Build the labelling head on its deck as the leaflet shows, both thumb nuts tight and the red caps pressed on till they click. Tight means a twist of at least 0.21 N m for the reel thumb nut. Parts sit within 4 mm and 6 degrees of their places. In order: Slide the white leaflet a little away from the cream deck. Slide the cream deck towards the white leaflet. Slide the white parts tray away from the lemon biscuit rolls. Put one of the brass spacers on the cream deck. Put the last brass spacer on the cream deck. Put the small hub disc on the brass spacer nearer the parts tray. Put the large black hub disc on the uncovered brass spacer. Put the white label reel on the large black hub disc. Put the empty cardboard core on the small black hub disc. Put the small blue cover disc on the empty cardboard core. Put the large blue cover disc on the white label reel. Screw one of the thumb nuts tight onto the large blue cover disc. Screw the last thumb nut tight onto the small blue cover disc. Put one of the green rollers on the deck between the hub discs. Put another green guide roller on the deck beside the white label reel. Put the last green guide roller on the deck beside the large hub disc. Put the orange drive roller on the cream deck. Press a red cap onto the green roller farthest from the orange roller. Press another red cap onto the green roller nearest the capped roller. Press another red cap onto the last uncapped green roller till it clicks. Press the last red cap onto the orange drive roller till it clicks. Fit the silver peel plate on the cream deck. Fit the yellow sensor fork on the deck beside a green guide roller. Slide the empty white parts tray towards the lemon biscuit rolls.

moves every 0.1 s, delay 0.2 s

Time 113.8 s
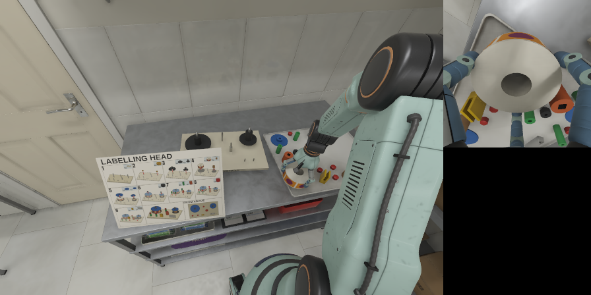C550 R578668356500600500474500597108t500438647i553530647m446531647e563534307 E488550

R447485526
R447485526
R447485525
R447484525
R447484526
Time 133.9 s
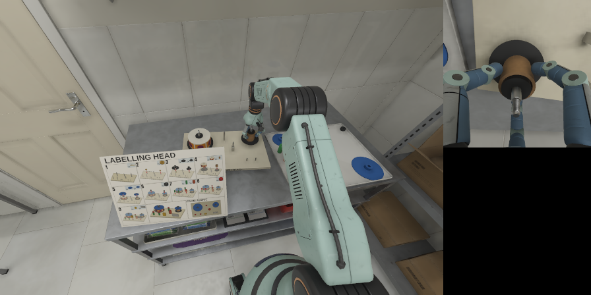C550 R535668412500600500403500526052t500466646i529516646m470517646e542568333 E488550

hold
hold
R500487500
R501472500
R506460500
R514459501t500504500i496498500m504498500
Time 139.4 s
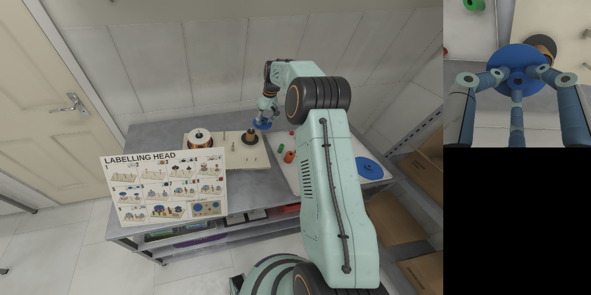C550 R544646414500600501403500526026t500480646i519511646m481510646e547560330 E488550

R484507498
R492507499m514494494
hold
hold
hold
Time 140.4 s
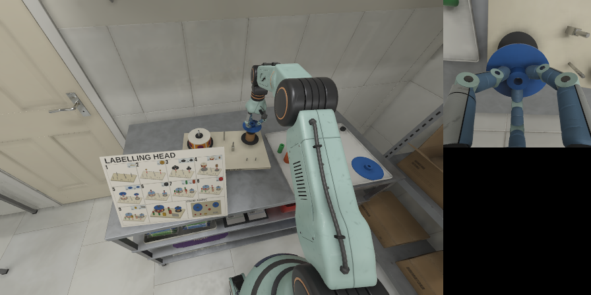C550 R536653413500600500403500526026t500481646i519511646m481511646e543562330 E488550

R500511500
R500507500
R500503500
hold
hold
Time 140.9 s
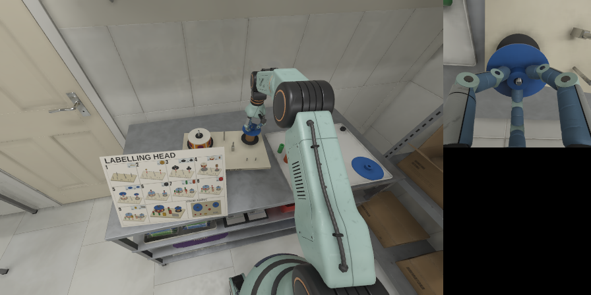C550 R536657413500600500403500526026t500481646i519511646m481511646e543564331 E488550

R500505500
R500510500t500507497i490495496m510494496
R500508500t500502499i496498499m504498499
Rt500499500i501500500m499501500
Rt500497500i503502500m497502500
Rt500495500i504503500m496503500
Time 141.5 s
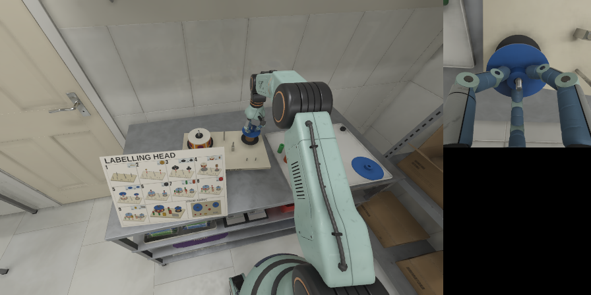C550 R536659413500600500403500526027t500480646i519511646m481511647e543565332 E488550

Rt500492500i506504500m494503500
Rt500492500i506504500m494503500
Rt500493500i506503500m495503500
Rm496502500
Rm498501500
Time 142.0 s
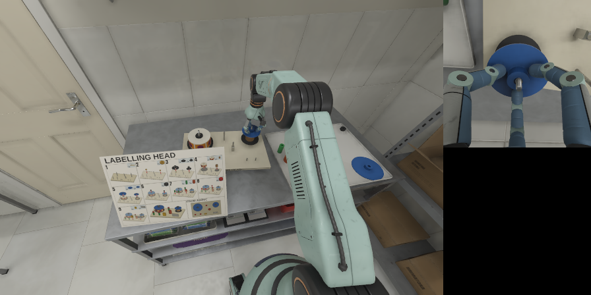C550 R536659413500600500403500526042t500471646i525515646m475514646e543565332 E488550

Rt500505499i495497499m506497499
Rt500510498i489493497m512493497
Rt500512497i486492495m515492495
R502499500t500497501i502501501m497502501
R510493497i506504503m493504502
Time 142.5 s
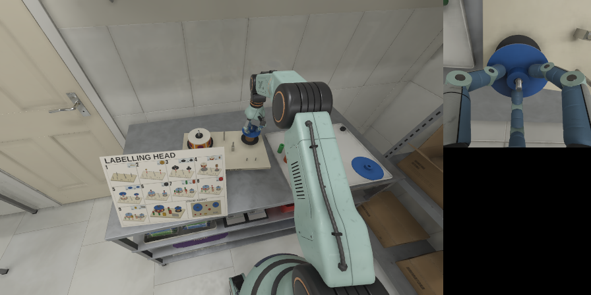C550 R536660413500600500403500526029t500477644i520511644m481511644e543565332 E488550

R521488494500502500500i507504503m492505502
R535492489500506500500i505503502m496502502
R546499486500509500500i501501500m499500500
R553504483499510500500i499500499
R557507482499510500500
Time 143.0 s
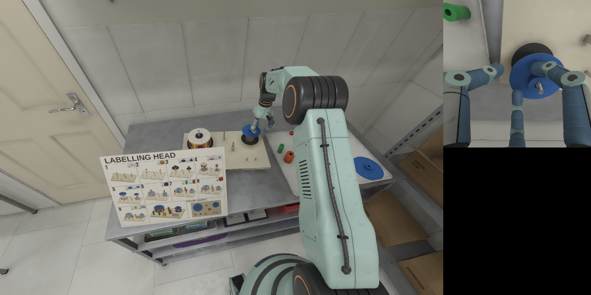C550 R551657409500600501406500534045t500470646i527516647m474516647e550559329 E488550

R559508482500510500500i499499500
R557507483500510499500
R557507482500510499500
R558508482500510500500
R558507483500510500500
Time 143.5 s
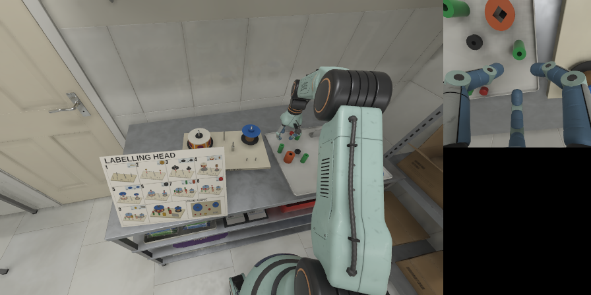C550 R582661399500600500414500551043t500470646i525515647m474515646e565555325 E488550

R558508482499510499500
R557508482500510499500
R557507482500510500500
R557507482500510500500
R558508482500509499500
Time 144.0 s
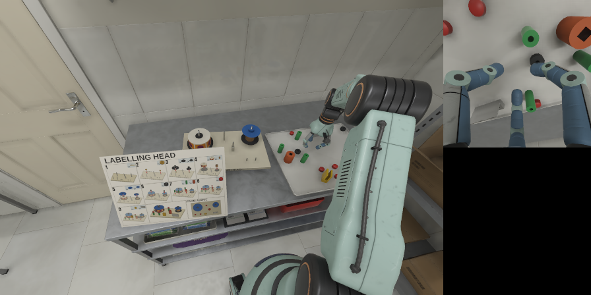C550 R614665390499600500425499566043t500470646i525515647m474515646e582558322 E488550

R558508483500509499500
R557507483500510499500
R557507482500510499500
R558508482500510499500
R555508483500510500500
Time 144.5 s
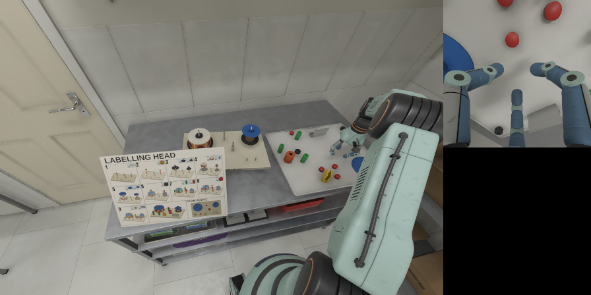C550 R646669381500600500439500579043t500470646i525515647m474515646e599568318 E488550

R551507484500509500500
R544506486500507499500
R536505489500506499500
R528504492500505499500
R521503494500504499500
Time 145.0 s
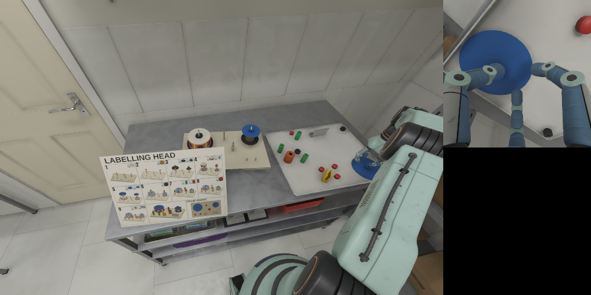C550 R673672373500600500452500588043t500470646i525515647m474515646e613585314 E488550

R511502497
R504501499
hold
hold
R501510500
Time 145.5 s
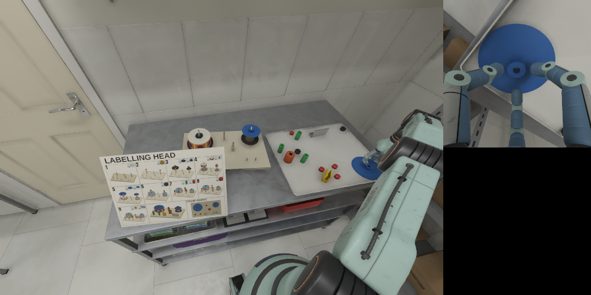C550 R678673371500600500455500589043t500470646i525515647m474515646e616592313 E488550

R501520501
R501521501
R501516501
R500509500
hold
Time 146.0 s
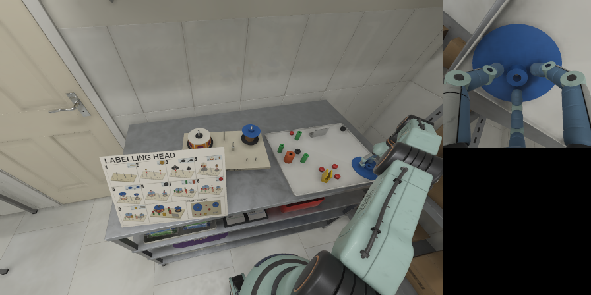C550 R678682372500600500455500589043t500470646i525515647m474515646e617599313 E488550

R500501500
Rt500505500i496497500m504498500
hold
Ri496498500
Rt500505500i495498500m504498500
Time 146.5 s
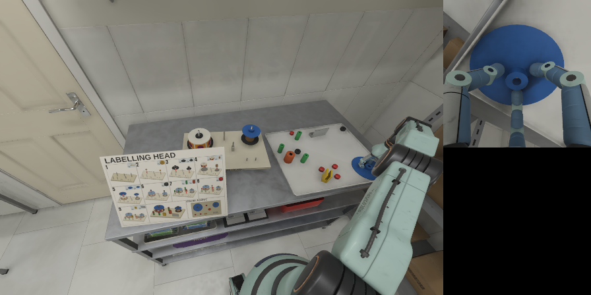C550 R678682372500600500455500589037t500474646i523513647m477513646e617599313 E488550

Ri496498500
Rt500504500i496498500m504498500
Rt500499500i496497500m499500500
Rt500499500i496497500
Rt500503499i498498499m503498499
Rt500508497i493496496m509495496
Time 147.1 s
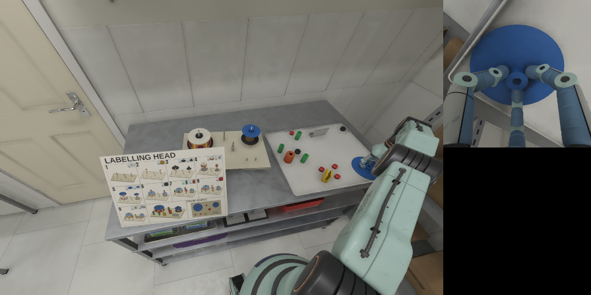C550 R678682372500600500455500589029t500477647i518511647m479512647e617599313 E488550

Rt500512496i489493494m514492494
Rt500508497i491495496m511494496
Rm510494496
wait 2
R500487500
R499472500
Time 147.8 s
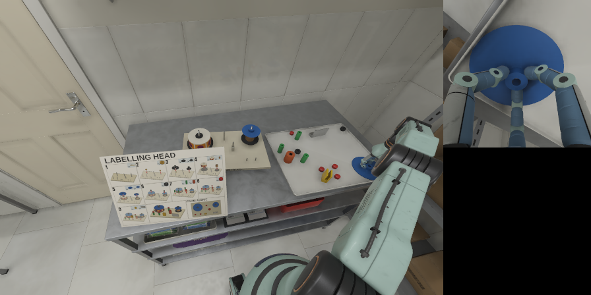C550 R678682372501600500455500589026t500479646i517510646m480512646e617599313 E488550

R495457501
R488451502t500508497i490494495m511493495
R472455505500501501500t500510496i489493494m513493494
R456465507i487493493m514492493
R445479509500502500500t500511496
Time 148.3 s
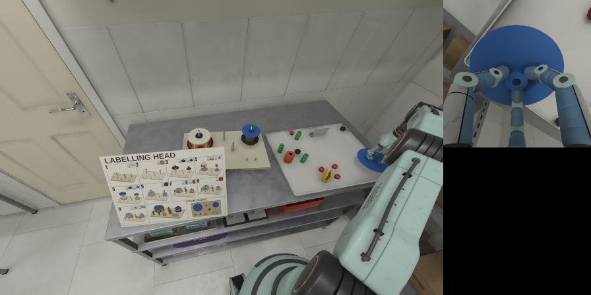C550 R672661373500600500455500589026t500479646i517510646m480512646e612579313 E488550

R441490510
R439494511499502501500i488493494
R439495510499502501500
R439496510
R439496510500501501500
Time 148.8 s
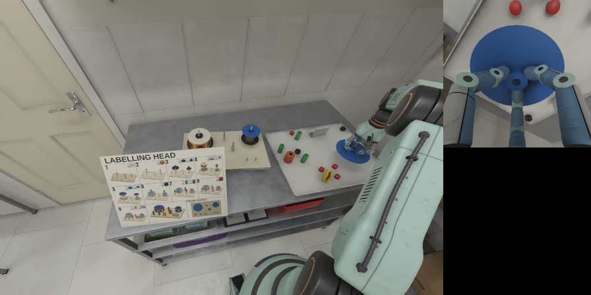C550 R640654377501600500458500591026t500479647i516510646m480512646e593555314 E488550

R439496511500502501500
R440495511500502500500
R440495510500502500500
R439496510500502501500
R439496510
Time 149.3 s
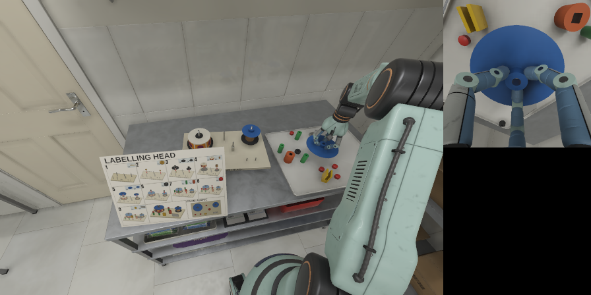C550 R603652383501600500462500592026t500479647i516510646m481512646e575545314 E488550

R439496510500501501500
R439496511500502501500
R440496511500502501500
R440496510500502501500
R440496510
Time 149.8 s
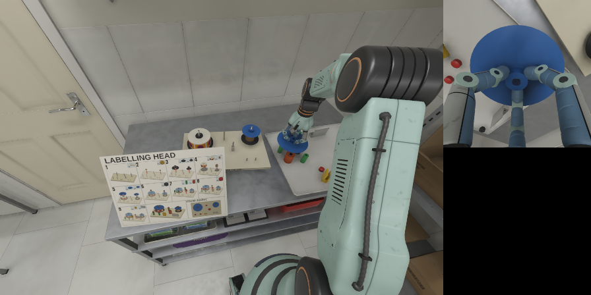C550 R573650388501600500464500593026t500479647i516510646m481512646e559541315 E488550

R439496510500501500500
R439496510500502500500
R439496511500502501500
R439496511500502501500
R439496511500502501500t500511495i488494494m513491494
